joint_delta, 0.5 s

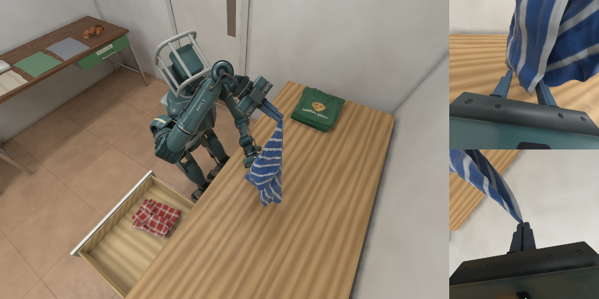R joints 132 27 -71 76 77 -91 -103, 527 -126 1450, 86 12 -50, 17 85 50, 2. L joints 25 7 -47 111 0 -56 24, 508 -75 948, 78 -53 -34, -56 -83 0, 47. Torso joints 378. Base. Camera 646 -567 1902, -34 46 -82, 83 55 -4

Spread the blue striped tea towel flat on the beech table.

R500500500500500500499498 L500500500500500500500477 B500500500
